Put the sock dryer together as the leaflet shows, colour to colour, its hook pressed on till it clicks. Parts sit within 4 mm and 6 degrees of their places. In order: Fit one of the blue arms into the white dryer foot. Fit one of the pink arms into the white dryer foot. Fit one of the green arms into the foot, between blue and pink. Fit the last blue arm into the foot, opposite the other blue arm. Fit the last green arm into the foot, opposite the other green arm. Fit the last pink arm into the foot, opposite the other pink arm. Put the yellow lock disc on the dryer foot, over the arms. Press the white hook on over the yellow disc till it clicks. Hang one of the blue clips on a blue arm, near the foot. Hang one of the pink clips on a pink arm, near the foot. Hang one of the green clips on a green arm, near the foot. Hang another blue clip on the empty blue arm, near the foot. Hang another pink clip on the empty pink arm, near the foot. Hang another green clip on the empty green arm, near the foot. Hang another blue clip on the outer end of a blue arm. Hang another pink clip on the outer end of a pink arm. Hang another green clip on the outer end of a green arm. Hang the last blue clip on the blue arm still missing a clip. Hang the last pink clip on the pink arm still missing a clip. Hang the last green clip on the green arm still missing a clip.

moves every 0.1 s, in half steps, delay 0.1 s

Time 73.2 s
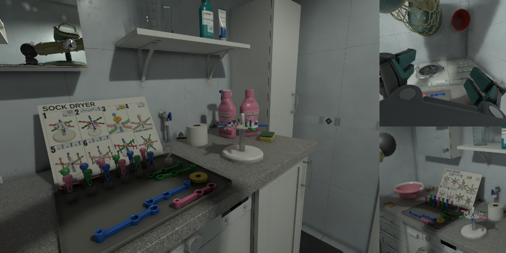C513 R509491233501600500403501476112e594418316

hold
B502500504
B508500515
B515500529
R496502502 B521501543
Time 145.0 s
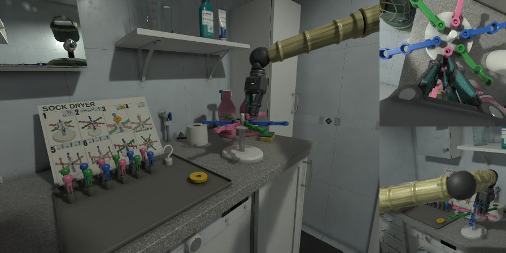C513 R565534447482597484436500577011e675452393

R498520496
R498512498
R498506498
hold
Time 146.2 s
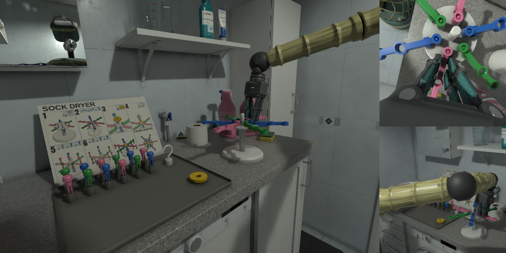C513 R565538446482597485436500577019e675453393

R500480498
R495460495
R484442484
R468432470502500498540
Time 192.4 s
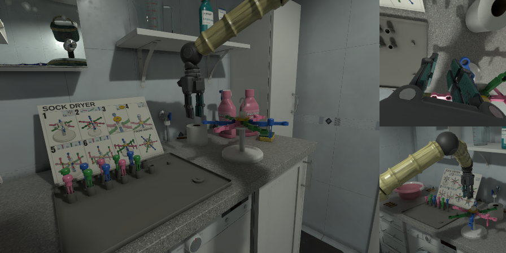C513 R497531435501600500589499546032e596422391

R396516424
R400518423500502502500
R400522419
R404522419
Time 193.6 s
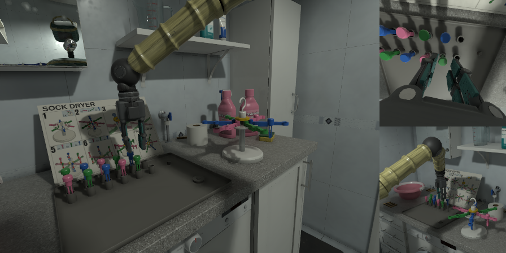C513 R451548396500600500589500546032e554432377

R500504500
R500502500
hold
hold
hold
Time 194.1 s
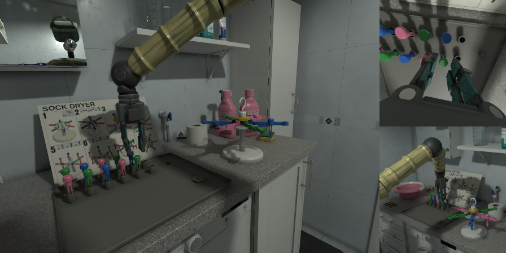C513 R451549396500600500589500546032e554432377

hold
hold
R502500500
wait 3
R500512500
R502524500
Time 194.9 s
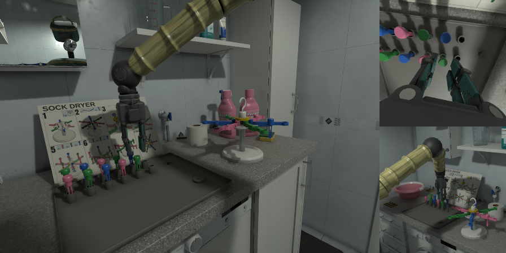C513 R451549396500600500589500546032e554433377

R502528500
R500524500
R500516500
R500510500
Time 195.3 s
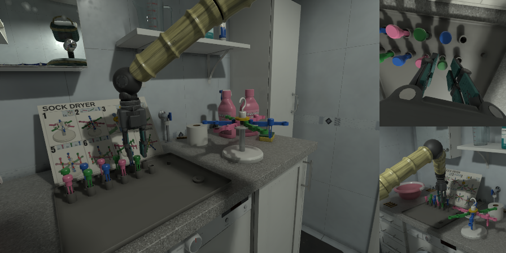C513 R451555397500600500589500546032e553436378

hold
R500502498
R500500498500500500468
hold
hold
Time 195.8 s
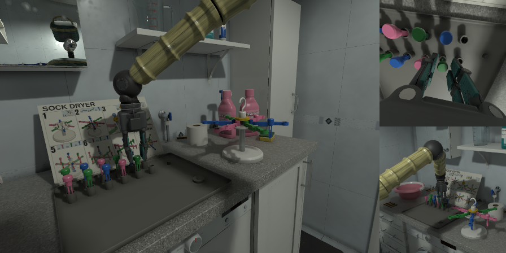C513 R451556396500600500589500546032e553436378

hold
hold
hold
hold
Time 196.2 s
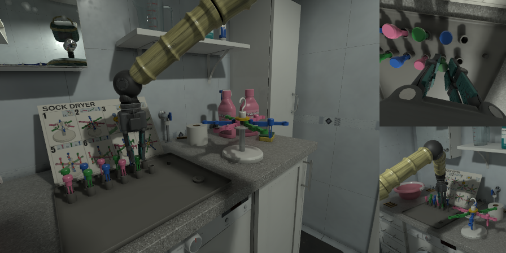C513 R451556396500600500589500546021e553436378

hold
R500482500
R500462500
R502444502
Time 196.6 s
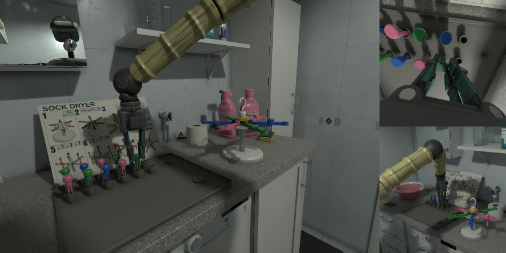C513 R451552397500600500589500546020e554434378

R511436505
R533434520500494500500
R557438537500488500500
R579440553500482498500e580462525
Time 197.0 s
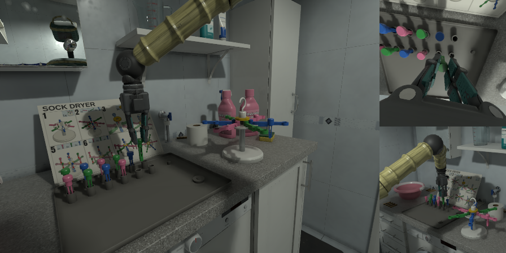C513 R458538401499600500587500550020e564426380

R592446559500476498500e590464527
R596450561500472498500e598474530
R596454563500470498500e598484530
R596458565500468498500e600490528
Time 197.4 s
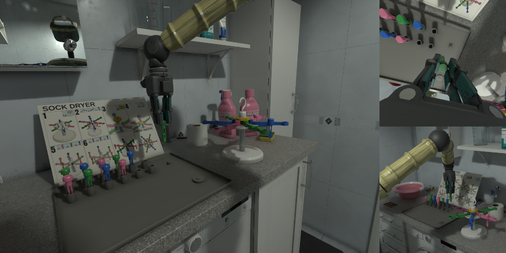C513 R479527414500600500575500566020e585420386

R599460567500464498500e600496526
R598462565500462498500e599500522
R598464565500462498500e597504521
R598464565500462498500e597506517
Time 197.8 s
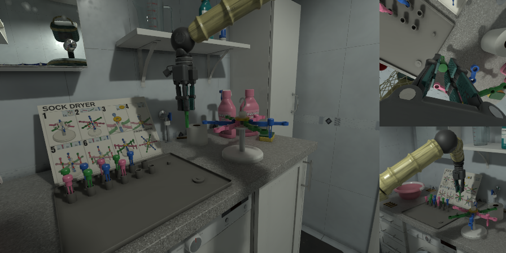C513 R500519429499600500554500584020e607420391

R601464566500460498500
R601466566500462498500
R601470566502464498500
R598472565502466498500
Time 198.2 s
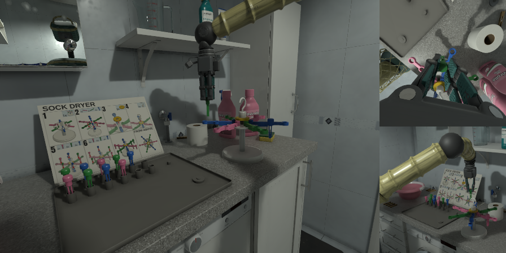C513 R523511443499600500527500596020e628422394

R596476563500470498500
R588482558500476498500
R577488551502480498500
R561498539502484498500
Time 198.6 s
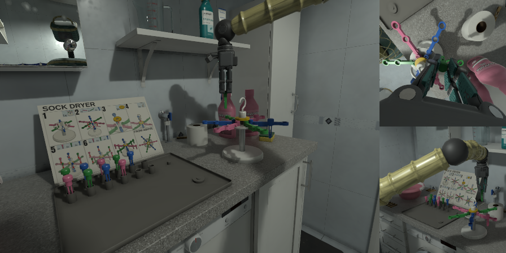C513 R542507456500600500508500600020e643427394

R548506531500490498500
R531512520500494500500
R515514510
R506512503
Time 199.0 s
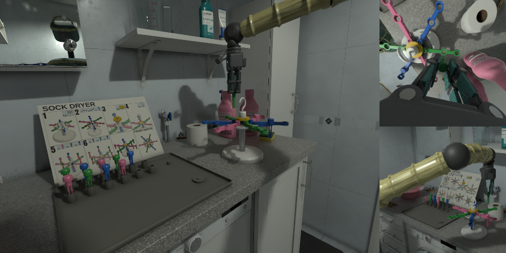C513 R550510461499600500502500600020e648430394

R500506498
hold
hold
hold
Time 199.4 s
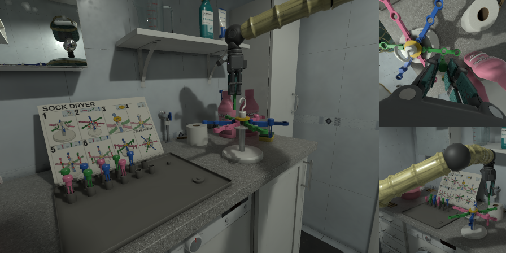C513 R550511461500600500502500600020e648430395

R500500500
hold
R494502499
R486508498502500500500
R482518498
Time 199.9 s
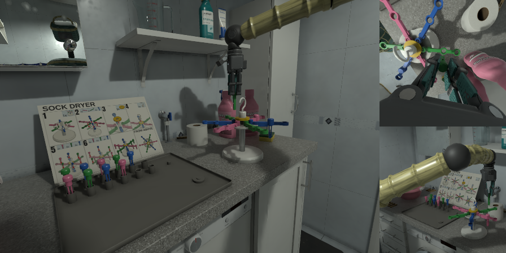C513 R549511461500600500502500600020e647430395

R486526500
R492534499
R498542498
R500548498
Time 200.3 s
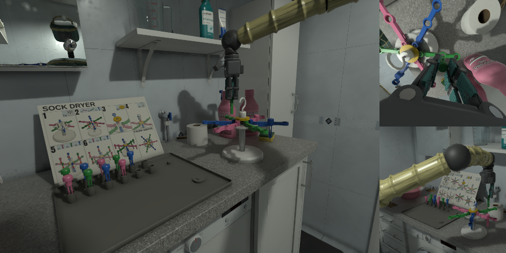C513 R547518461500600501502499600020e644433396

R500554498
R500554498
R500546498
R500536498
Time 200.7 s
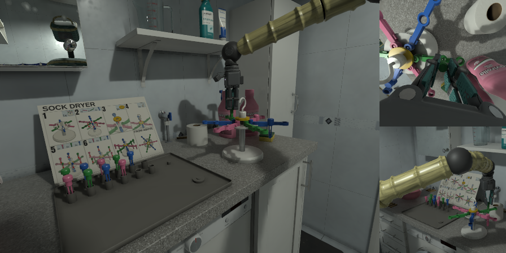C513 R547530461500600500502500600020e643437398

R500524500
R500516498
R500512498
R500508498
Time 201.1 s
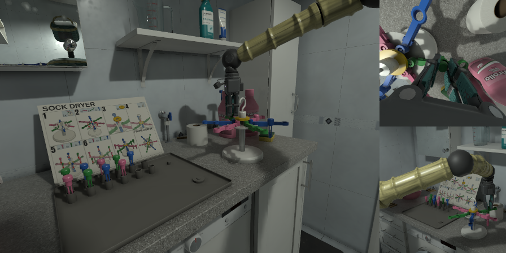C513 R547535461500600501502499600020e643439399

hold
hold
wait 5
R498498496500500500512
hold
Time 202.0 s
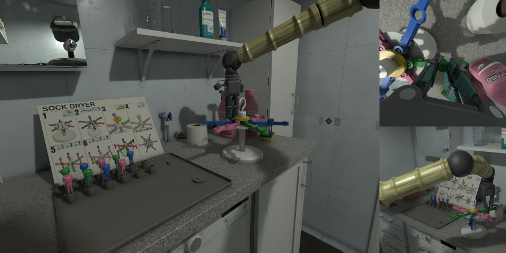C513 R547536461500600501502499600023e643439399

R500498498
hold
R500490498
R498474498
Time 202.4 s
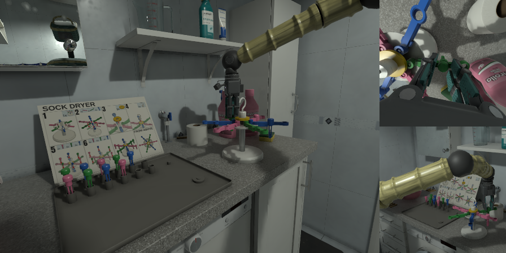C513 R547535461500600501502499600033e643438399

R483468490
R459472479500504500500
R433482466500508500500
R410490452500512500500
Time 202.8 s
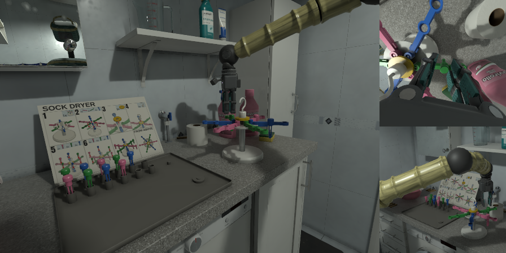C513 R539530457499600501505499600033e638435398

R397496446500516500500e413474496
R390502443500520500500e405476493
R388504441500522500500
R390506443500522500500
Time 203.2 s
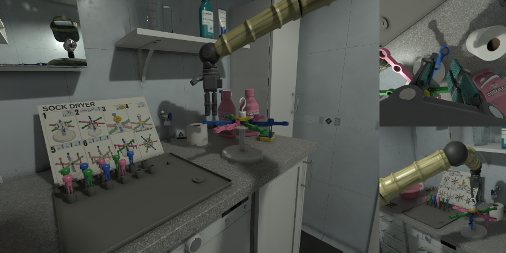C513 R515530445500600501520499598033e618431397

R391508445500524502500
R393512444500524502500
R390510443500524502500
R390512441500526500500
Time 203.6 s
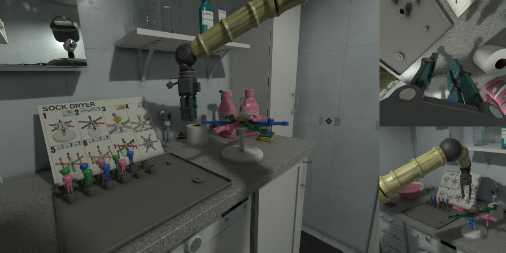C513 R491533433500600500537499593033e596430394

R391514445500526502500
R393516444500524502500
R395518444500522502500e401514468
R393522444500520502500e401520464
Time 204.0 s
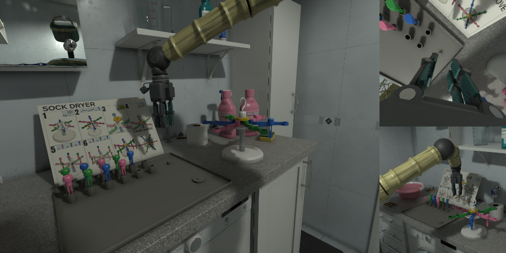C513 R468536421501600500554500584033e574433388

R395524446500518502500e405528463
R405528451500514502500e413534466
R423532461500510502500e428532468
R444536470500506502500e445534478
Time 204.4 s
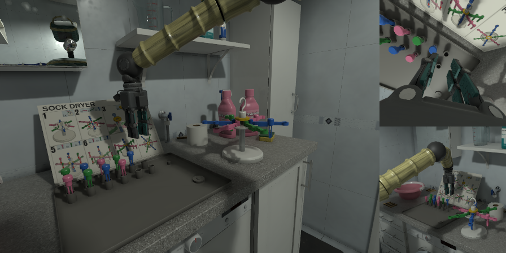C513 R446542411501600500564500577033e554440380

R464532482500504502500
R483526492
R496518498
R500508500
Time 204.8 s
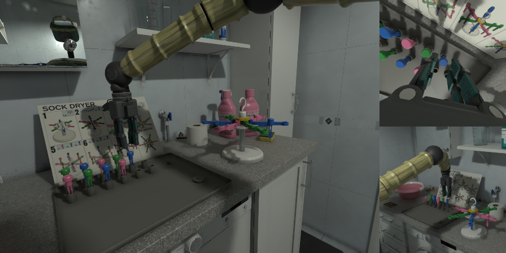C513 R441549408500600500565500576033e549445379

R500502500
hold
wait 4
R502500500
hold
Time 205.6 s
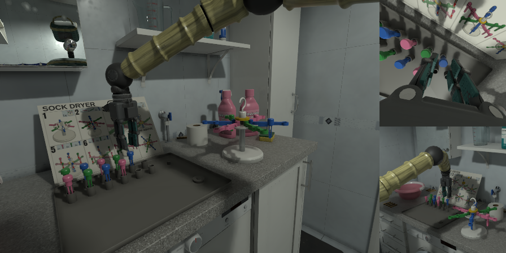C513 R441549408500600500565500576033e549445379

hold
hold
R502512500
R502524500
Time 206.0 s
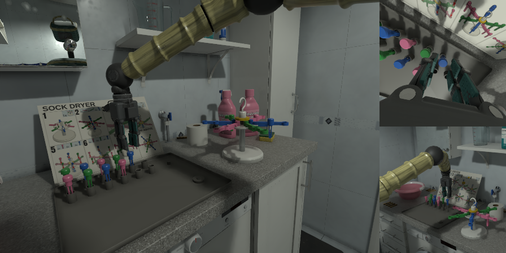C513 R441549408500600500565500576033e549446379

R502528500
R500526500
R500518498
R500510498
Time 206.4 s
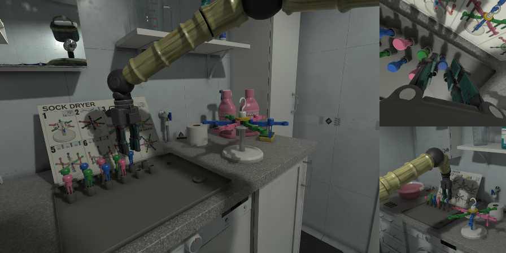C513 R442555408500600500565500576033e548449380

hold
hold
R500500500500500500468
hold
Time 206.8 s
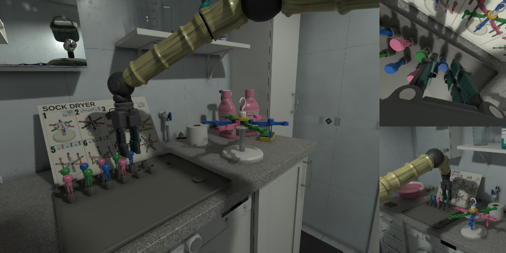C513 R442556408500600500565500576032e548449380

hold
hold
hold
hold
R500480500
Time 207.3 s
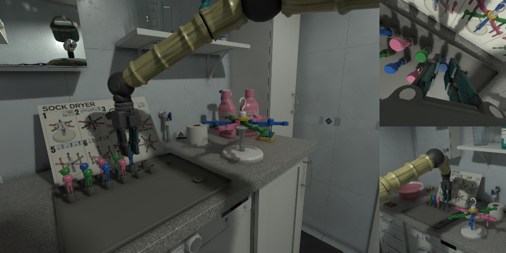C513 R442556408500600500565500576020e548449380

R502460500
R506444499
R514440500500504500500
R541436505500510498500
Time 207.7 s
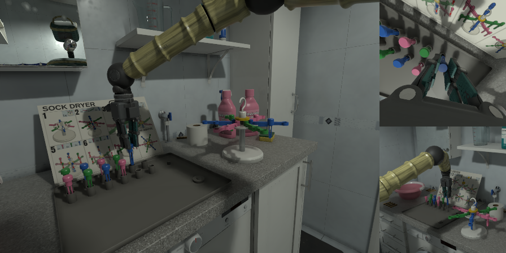C513 R443545409499600500566500575020e552442380

R571438508500516498500e564430512
R596438513500524500500e585420516
R609438517498530500500e594422515
R613440521498536500500
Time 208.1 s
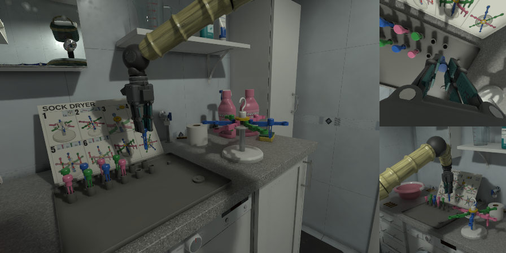C513 R462532411499600501578500563020e569426383

R614446523498542498500
R612448527498544498500
R612448531500546498500
R613448535500546498500
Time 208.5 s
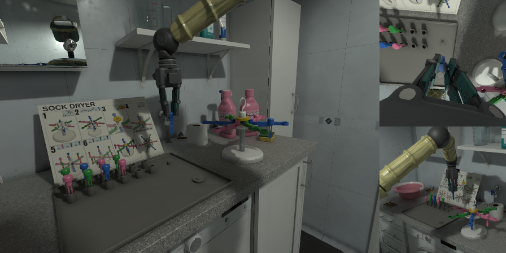C513 R487520417499600501594501535020e592412383

R611452539498544498500
R608456547498544498500e584464492
R601460554500540498500
R587468554500534498500
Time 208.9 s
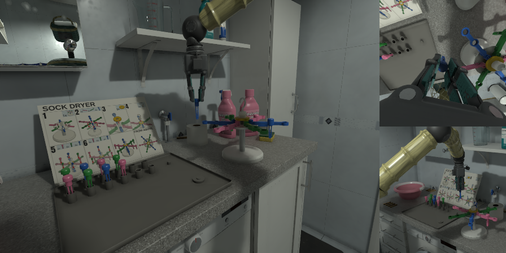C513 R511510427499600500600501503020e612404382

R573476556500528498500
R559490553500520498500
R542502545500514498500
R524512531502508498500
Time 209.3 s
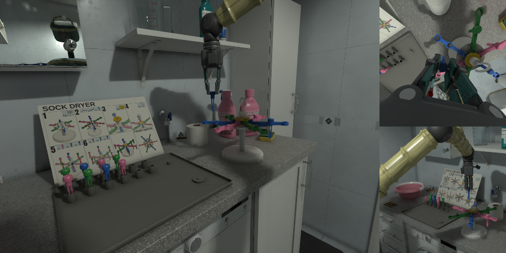C513 R524508438499600499599500487020e621404383

R510514517502504498500
R503512506
R500506500
hold
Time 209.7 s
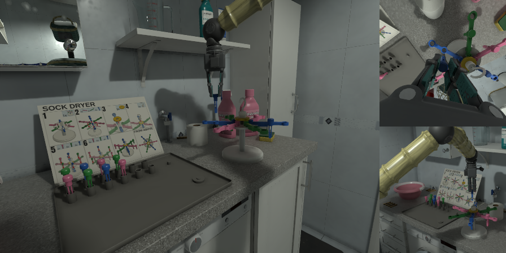C513 R525510440501600500599499485020e620405383

hold
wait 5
R498500498
hold
hold
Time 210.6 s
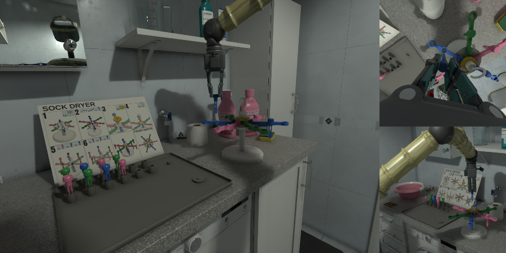C513 R525511440500600500599500485020e620405383

R500498498
R500500500
R501506510500500502500
R504514518
R504522518
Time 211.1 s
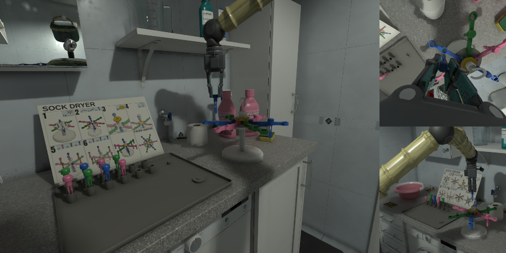C513 R525511442500600500599500485020e620407384

R501530512
R500540504
R500546500
R500552500
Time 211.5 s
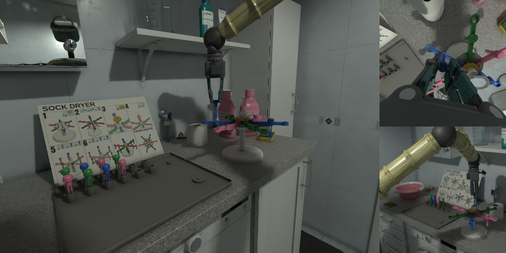C513 R526519444500600500599500485020e619411387

R500556500
R500550498e485514508
R500542498
R498530498
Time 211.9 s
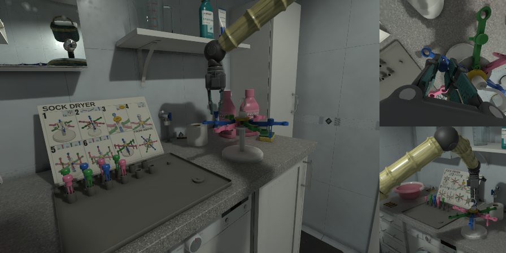C513 R526531444500600500599500485020e616415389

R500522498
R502516500
R500510500
R500504498
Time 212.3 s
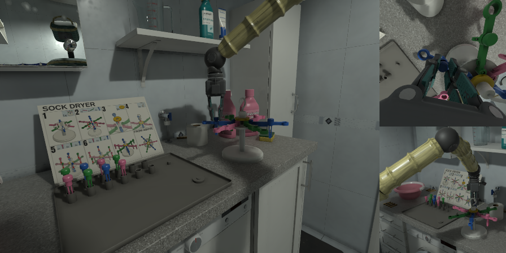C513 R526536444500600500599500485020e615417390

hold
hold
hold
R500500500500500500512
